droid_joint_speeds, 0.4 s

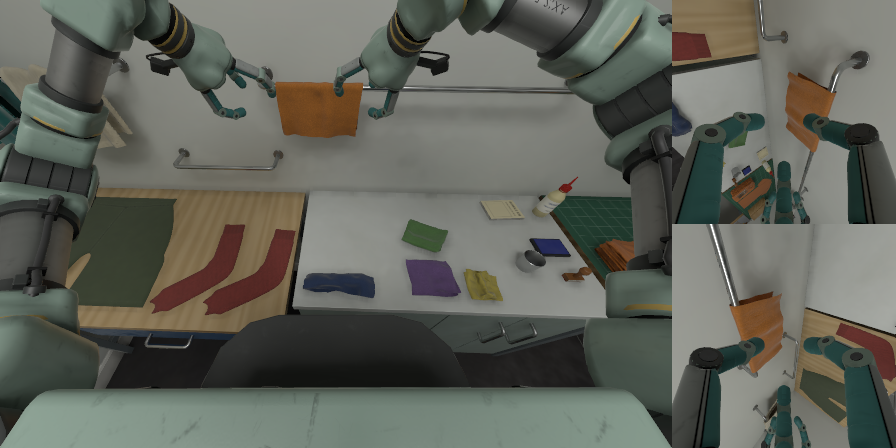R joints 106 29 -79 101 -134 96 71, 603 -63 929, 61 24 -76, -74 51 -43, 65, tips 0 -34 147, 29 17 146, -47 27 147. L joints 83 36 -42 101 111 -122 -62, 607 186 926, 59 -28 -75, 77 46 43, 65, tips 0 33 146, 29 -17 146, -47 -27 147. Torso joints 503. Base. Head 0 52. Camera 102 1 1131, 62 0 -79, 0 -100 0

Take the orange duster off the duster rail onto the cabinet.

[0.06, -0.29, -0.01, -0.75, 0.15, -0.08, -0.42, 0.54, 0.000, 0.000, 0.000, 0.000, 0.000, 0.000, 0.000, 0.000, 0.000, -0.07, -0.29, 0.10, -0.20, -0.53, 0.18, -0.29, 0.54, 0.000, 0.000, 0.000, 0.000, 0.000, 0.000, 0.000, 0.000, 0.000, 0.000, 0.000, 0.000, 0.000, 0.00, 0.00]
